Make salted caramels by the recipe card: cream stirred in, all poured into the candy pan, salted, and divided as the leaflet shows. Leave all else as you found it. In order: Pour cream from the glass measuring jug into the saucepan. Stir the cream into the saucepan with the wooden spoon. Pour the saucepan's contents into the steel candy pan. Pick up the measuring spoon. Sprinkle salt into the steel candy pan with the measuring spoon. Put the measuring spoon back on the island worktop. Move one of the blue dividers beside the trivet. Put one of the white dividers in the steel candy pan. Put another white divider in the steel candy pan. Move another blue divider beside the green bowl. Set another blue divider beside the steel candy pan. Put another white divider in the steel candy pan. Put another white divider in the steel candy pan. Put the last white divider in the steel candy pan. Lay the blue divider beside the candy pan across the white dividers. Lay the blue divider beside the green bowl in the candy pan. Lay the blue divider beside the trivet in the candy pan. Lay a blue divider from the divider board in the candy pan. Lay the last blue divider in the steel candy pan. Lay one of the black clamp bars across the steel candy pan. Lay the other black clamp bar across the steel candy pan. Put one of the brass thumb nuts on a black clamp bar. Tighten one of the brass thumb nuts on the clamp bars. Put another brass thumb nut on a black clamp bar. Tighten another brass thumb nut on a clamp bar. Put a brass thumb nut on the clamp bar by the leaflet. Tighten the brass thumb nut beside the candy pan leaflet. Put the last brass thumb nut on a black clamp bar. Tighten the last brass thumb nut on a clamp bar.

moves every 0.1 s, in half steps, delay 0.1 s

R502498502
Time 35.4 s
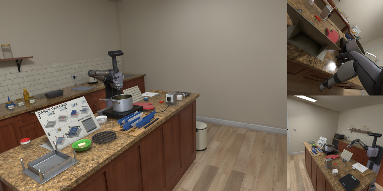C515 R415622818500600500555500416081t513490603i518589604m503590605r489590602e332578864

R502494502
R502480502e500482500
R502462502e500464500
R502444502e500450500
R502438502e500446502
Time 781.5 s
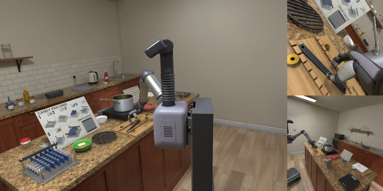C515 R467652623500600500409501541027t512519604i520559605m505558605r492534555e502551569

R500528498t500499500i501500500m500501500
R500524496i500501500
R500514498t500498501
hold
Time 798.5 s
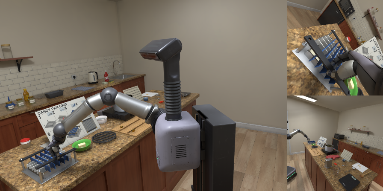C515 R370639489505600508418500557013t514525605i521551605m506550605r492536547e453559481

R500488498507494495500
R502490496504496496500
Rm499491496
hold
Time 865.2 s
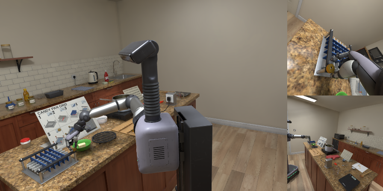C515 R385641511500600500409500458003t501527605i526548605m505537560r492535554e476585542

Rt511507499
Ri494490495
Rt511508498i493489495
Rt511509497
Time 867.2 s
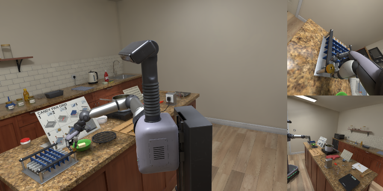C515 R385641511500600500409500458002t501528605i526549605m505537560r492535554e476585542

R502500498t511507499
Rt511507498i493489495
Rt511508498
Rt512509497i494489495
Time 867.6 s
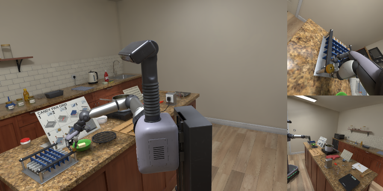C515 R385641511500600500409500458005t504526605i522550606m505537560r492535554e476585542

Ri495488495
Rt512511496i495488495
Rt511513496
hold
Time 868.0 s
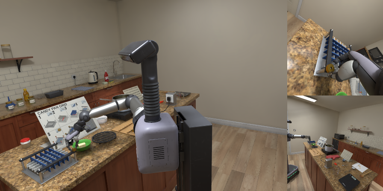C515 R385641511500600500409500458009t509523604i515552605m505537560r492535554e476585542

Rt504498500i498502500
Rt503495500i499505500
Rt502494500i499505500
Rt497497500i504503500
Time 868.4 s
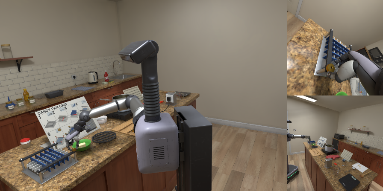C515 R385641511500600500409500458015t513519605i513555605m505537560r492535554e476585542

Rt489501500i510499500
Rt485505500i513495500
Rt487507500i510494500
Rt496509500i503492499
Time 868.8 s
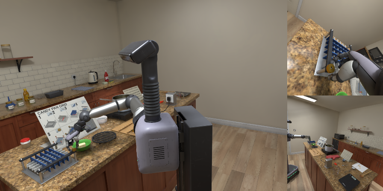C515 R385641511500600500409500458013t501520605i524554606m505537560r492535554e476585542

Rt506512499i497489497
Rt511514498i493486496
Rt512508499
Ri493489496
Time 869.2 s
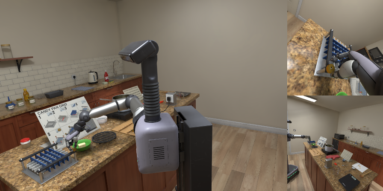C515 R385641511500600500409500458001t501529604i526548605m505537560r492535554e476585542

Rt511507499
Rt511508498i493489495
Rt511509497i493489495
Rt512510496i493489494
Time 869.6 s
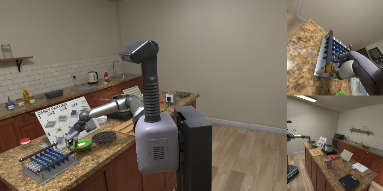C515 R385641511500600500409500458005t505525605i523550606m505537560r492535554e476585542

Ri494488495
Rt510513496i495487495
hold
Rt503499500i497501500
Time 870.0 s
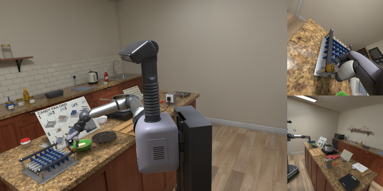C515 R385641511500600500409500458010t512522605i514552605m505537560r492535554e476585542

Rt501496500i499504500
Rt501495500i500505500
Rt498496500i502504500
Rt492499500i508501500
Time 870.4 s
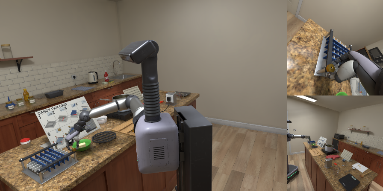C515 R385641511500600500409500458016t514518605i513556605m505537560r492535554e476585542

Rt486504500i512496500
Rt486507500i512493500
Rt492508499i506493499
Rt502510499i499490498
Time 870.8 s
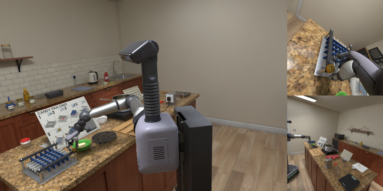C515 R385641511500600500409500458011t499521605i526552606m505537560r492535554e476585542

Rt510513498i494487496
Rt511513498i493487495
Rt511507499i494490496
Ri493490496
Rt511507499
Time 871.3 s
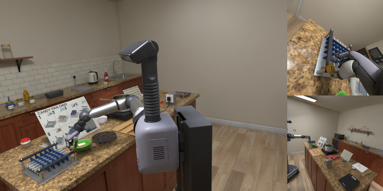C515 R385641511500600500409500458002t502528604i526547605m505537560r492535554e476585542

Rt511508498i492490495
Rt512509497
Rt512511496i494489495
Rt511513496i496488495
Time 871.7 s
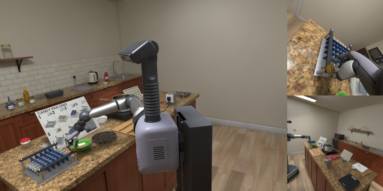C515 R385641511500600500409500458008t506524605i519551605m505537560r492535554e476585542

hold
Rt508515496
Rt503498500i498503500
Rt502495499i498505500
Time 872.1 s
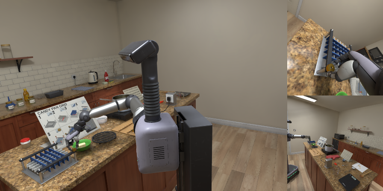C515 R385641511500600500409500458010t513522605i514552605m505537560r492535554e476585542

Rt500495500i499505500
Rt494497500i505503500
Rt488502500i511498500
Rt486506500i514494500
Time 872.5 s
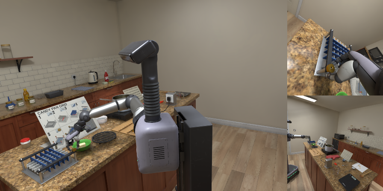C515 R385641511500600500409500458018t512517605i514557605m505537560r492535554e476585542

Rt490508500i509493500
Rt498509500i502492499
Rt506512499i495488497
Rt510513498i492486496
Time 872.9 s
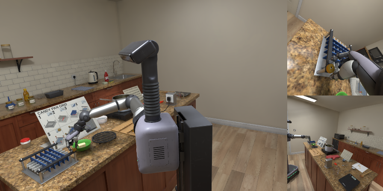C515 R385641511500600500409500458007t499524605i527550605m505537560r492535554e476585542

Rt511507499i493489496
Rt511507499
Ri494490495
Rt511509498i494490495
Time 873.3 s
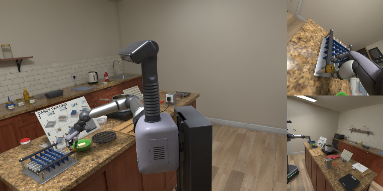C515 R385641511500600500409500458004t503526605i524548605m505537560r492535554e476585542

Rt512510497i494490495
Rt512511496i494489495
Ri494488495
Rt510513496
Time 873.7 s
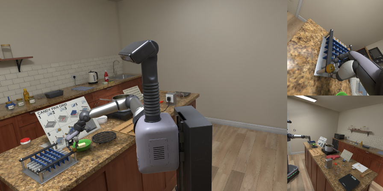C515 R385641511500600500409500458008t507524605i520551605m505537560r492535554e476585542

hold
Rt504499500i498502500
Rt503496499i499505500
Rt501495500i499505500
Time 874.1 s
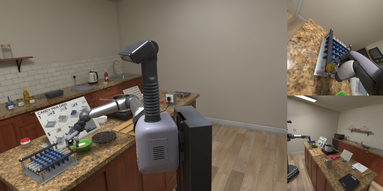C515 R385641511500600500409500458011t513521605i513552605m505537560r492535554e476585542

Rt497497500i503503500
Rt490500500i509500500
Rt486505500i513496500
Rt487507500i511494500
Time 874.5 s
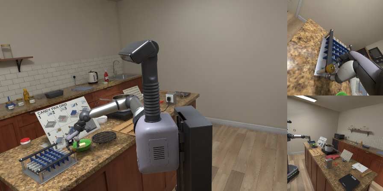C515 R385641511500600500409500458017t510517605i517557605m505537560r492535554e476585542

Rt495508500i505493500
Rt504511499i498490498
Rt510514498i493486496
Rt512509499i493488496
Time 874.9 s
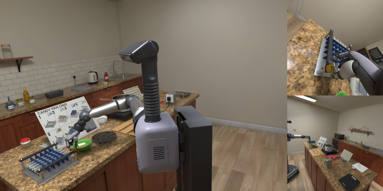C515 R385641511500600500409500458005t500526605i526549605m505537560r492535554e476585542

Ri493489496
Rt511507499
Rt511508498i493489495
Rt511509497
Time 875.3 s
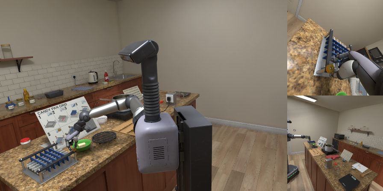C515 R385641511500600500409500458004t503527605i524549606m505537560r492535554e476585542

Rt512510497i494489495
Ri494488495
Rt512512496
Ri497487495
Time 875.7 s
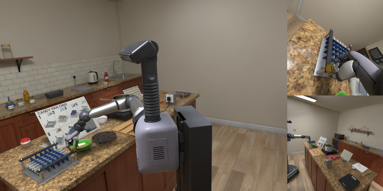C515 R385641511500600500409500458008t507524605i518551606m505537560r492535554e475585542

Rt505498500i497501500
Rt504496500i498503500
Rt504495500i499505500
Rt501496500i501504500
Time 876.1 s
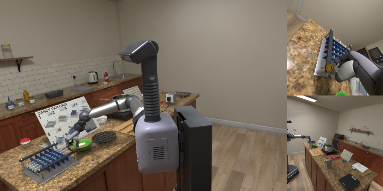C515 R385641511500600500409500458013t512520605i513554606m505537560r492535554e476585542

Rt493499500i506502500
Rt487503500i512498500
Rt485507500i513494500
Rt491508500i508493500
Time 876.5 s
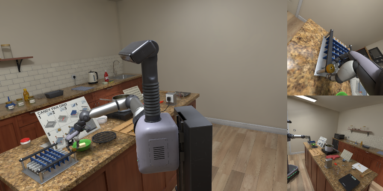C515 R385641511500600500409500458017t507518605i519557606m505537560r492535554e476585542

Rt500510499i500491498
Rt508512499i494487497
Rt511513498i492486495
Rt511507499i493489496
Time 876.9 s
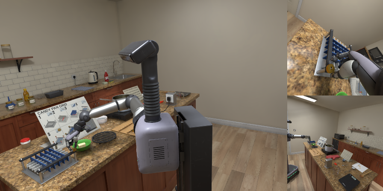C515 R385641511500600500409500458002t501528604i526549605m505537560r492535554e476585542

Rt511506499
Rt512507499i494489495
Rt512508498i494489495
Rt512509497i493489494
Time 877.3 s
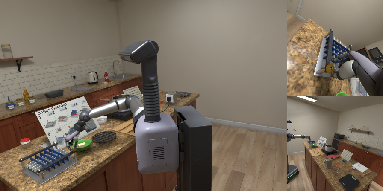C515 R385641511500600500409500458004t503527604i523549606m505537560r492535554e476585542

Rt513509497
Rt512510497i495488495
R502498498t512512497
hold
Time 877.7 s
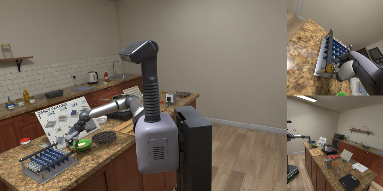C515 R385641511500600500409500458007t506525604i516551605m505537560r492535554e475585542

Rt508496500i499503500
Rt508493500i499506500
Rt507493500
Rt499496500i504503500
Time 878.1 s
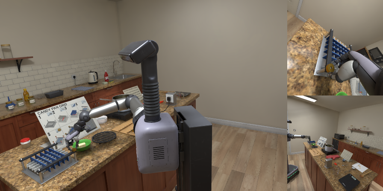C515 R385641511501600500409500458013t510520604i513554605m505537560r492535554e475585542

Rt490501500i510499500
Rt485505500i513495500
Rt487507500i510494500
Rt496509500i503492499
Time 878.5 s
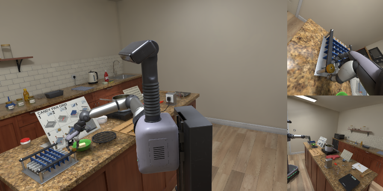C515 R385641511500600500409500458015t504519604i523555605m505537560r492535554e476585542

Rt505512500i496489498
Rt511514499i492486496
Rt512508500i493489497
Rt511507499
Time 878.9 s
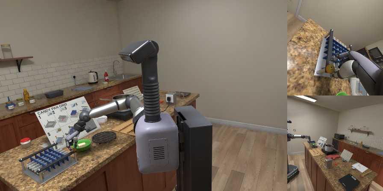C515 R385641511500600500409500458002t501528605i525548605m505537560r492535554e476585542

Ri494490496
Rt511508498i494490495
Rt512508497i494489494
Rt513509497i494489495
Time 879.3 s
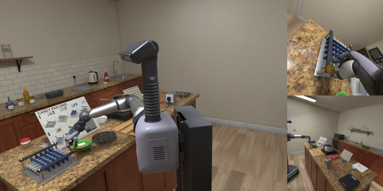C515 R385641511500600500409500458004t502527605i522549606m505537560r492535554e476585542

Rt514510497
Rt514511497i495488496
hold
Rt510497501i496502500
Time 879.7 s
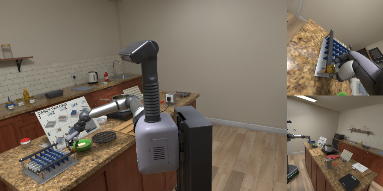C515 R385641510500600500409500458007t504525604i517551605m505537560r492535554e476585542

Rt509494501i498504500
Rt507492501i499506500
Rt500495500i502504500
Rt492499500i508501500
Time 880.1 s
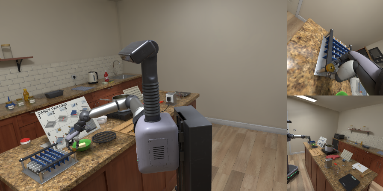C515 R385641511500600500409500458015t513519605i512555606m505537560r492535554e476585542

Rt487504500i513497500
Rt486507500i512494500
Rt492508499i506493499
Rt502510499i499490498
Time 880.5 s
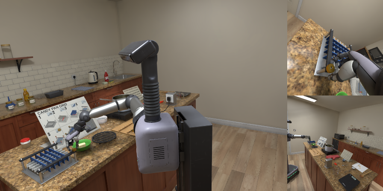C515 R385641511500600500409500458013t501520605i525554606m505537560r492535554e476585542

Rt509513498i493487496
Rt511512498i492486495
Rt511507499i493489496
Rt511506499i494490496
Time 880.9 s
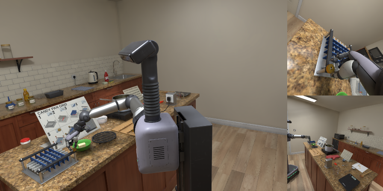C515 R385641511500600500409500458002t501529604i525548605m505537560r492535554e476585542

Rt512507499
Rt513508498i494489495
Ri493489495
Rt514509497
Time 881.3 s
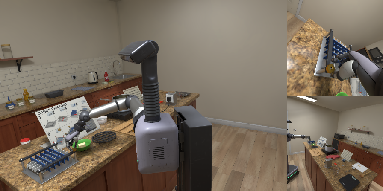C515 R385641511500600500409500458003t502528604i523549605m505537560r492535554e475585542

Ri495488495
Rt515510497
hold
Rt509504499i500492497
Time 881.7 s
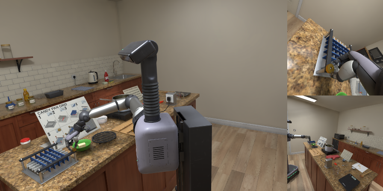C515 R384641511500600500409500458004t505528603i514550605m505537560r492535554e475585542

Rt508495501i499501500
Rt509489502i499508501
Ri499507500
Rt504495501
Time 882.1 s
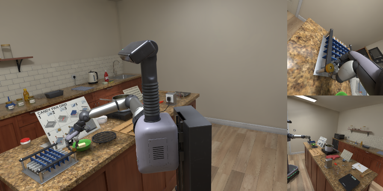C515 R385641511500600500409500458011t509522604i513553605m505537560r492535554e475585542

Rt500498500i500502500
Ri501501500
Ri500500499
Rt500501500i500501500m500500501
